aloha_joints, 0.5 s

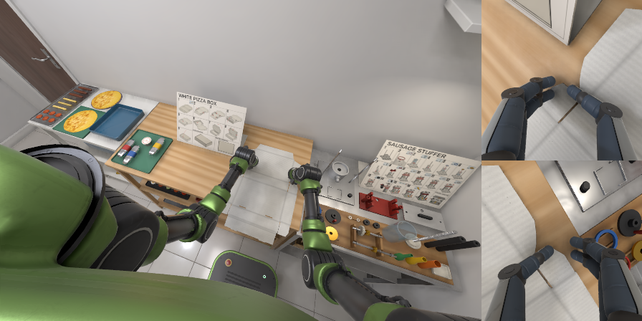R joints -11 11 78 15 -62 118, 592 -145 862, 15 -32 -94, -46 -86 22, 25, tips 0 -21 145, 12 21 147, -12 21 147. L joints -9 13 76 7 -60 120, 605 188 861, 15 43 -89, 52 -80 -30, 17, tips 0 17 144, 12 -18 147, -12 -18 147. Torso joints 744. Base. Camera 99 23 1737, 52 17 -84, 32 -95 0
[-0.159, 0.220, 1.325, 0.124, -1.053, 2.092, 0.14, 0.000, 0.017, 0.144, 0.012, -0.018, 0.147, -0.012, -0.018, 0.147, -0.192, 0.197, 1.369, 0.256, -1.082, 2.059, 0.19, 0.000, -0.021, 0.145, 0.012, 0.021, 0.147, -0.012, 0.021, 0.147, 0.744, 0.000, 0.000, 0.000]

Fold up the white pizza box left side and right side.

[-0.079, 0.061, 1.527, 0.401, -1.238, 1.738, 0.29, 0.000, 0.033, 0.147, 0.012, -0.022, 0.147, -0.012, -0.022, 0.147, -0.134, 0.056, 1.532, 0.387, -1.211, 1.805, 0.24, 0.000, -0.026, 0.147, 0.012, 0.021, 0.147, -0.012, 0.021, 0.147, 0.743, 0.000, 0.000, 0.000]
